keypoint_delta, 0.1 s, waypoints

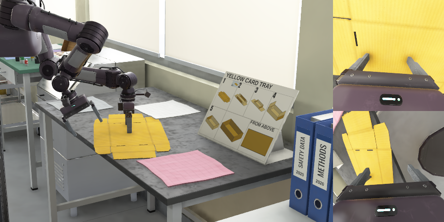R -319 645 2011, 47 88 6, -87 47 -12, 110. L -166 708 2208, 0 100 0, 14 0 -99, 110. Base. Camera 1523, 0 28 96, 100 0 0

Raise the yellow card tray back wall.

R500500500 L498502500501500496499500504 B500500500
